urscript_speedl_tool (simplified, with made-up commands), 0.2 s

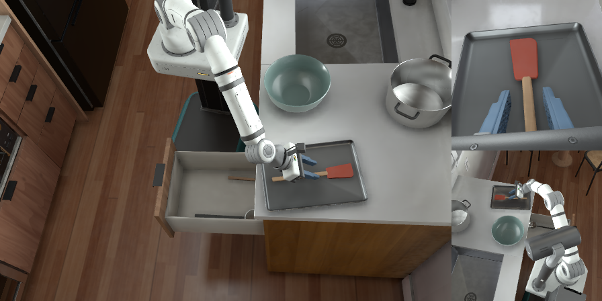R 148 1211 596, 73 68 3, 6 -1 -100, 39. Camera 1696, -9 87 49, 99 11 0

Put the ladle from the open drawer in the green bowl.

speedl(in_tool([-0.077, -0.014, -0.199, -0.07, 0.10, 0.11]), a=5)
rq_move(161)
